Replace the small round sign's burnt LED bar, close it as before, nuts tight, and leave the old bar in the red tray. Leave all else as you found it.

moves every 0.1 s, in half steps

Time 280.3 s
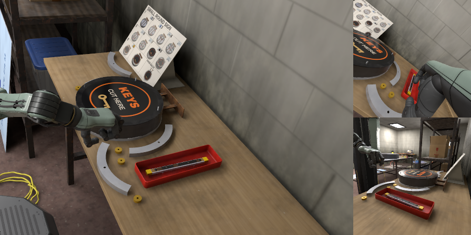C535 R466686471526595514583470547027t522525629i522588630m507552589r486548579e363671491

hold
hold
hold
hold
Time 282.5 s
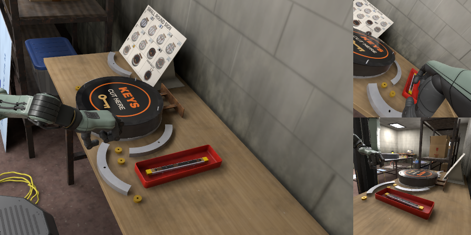C535 R466688471526595514583470547027t522525629i522588630m507552589r486548579e362671491

R498578499
R498588499
R498588499498502499500
R498570499
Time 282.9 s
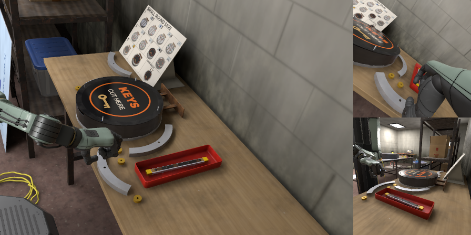C535 R466708471526595514583470547027t522525629i522588630m507552589r486548579e359671494

R500546500
R500524500
hold
hold
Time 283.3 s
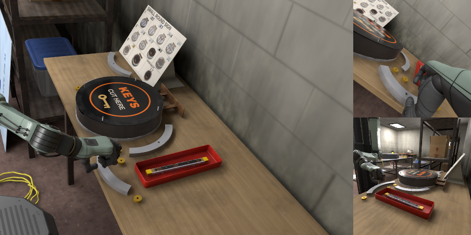C535 R466714471527595514583470547027t522525629i522588630m507552589r486548579e358671494

hold
R499512502
R499526502501500503500
R499534502
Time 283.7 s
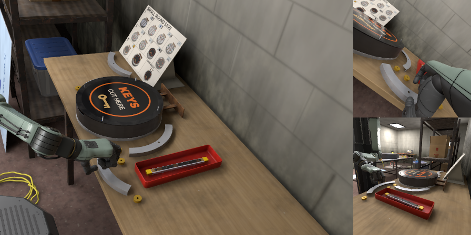C535 R466718471525596514584471547027t522525629i522588630m507552589r486548579e358671494

R500532500500500500500
R500520500
hold
hold
hold
